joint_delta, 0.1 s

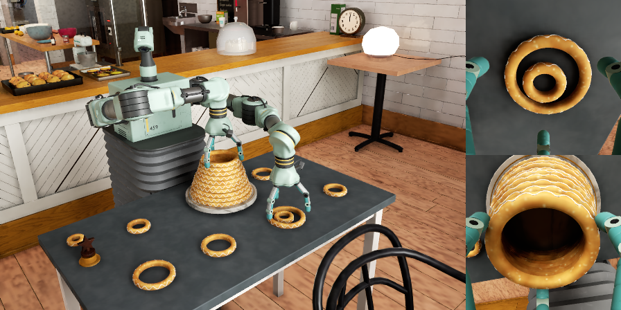R joints 108 8 -93 99 -106 105 10, 421 41 162, 0 0 -100, -68 -73 0, 131, tips 0 -74 147, 63 36 147, -64 36 148. L joints 90 4 -92 32 -124 107 31, 674 109 47, 1 1 -100, 80 60 2, 134, tips 0 75 146, 65 -38 147, -65 -37 147. Torso joints 270. Base. Camera 1534 -763 759, -73 56 -40, 62 78 -3

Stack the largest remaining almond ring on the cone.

R506499503496504504495506t500497501i503502501m497502501 L497473498431502486465501t500500500i500500500m500500500 B500500500
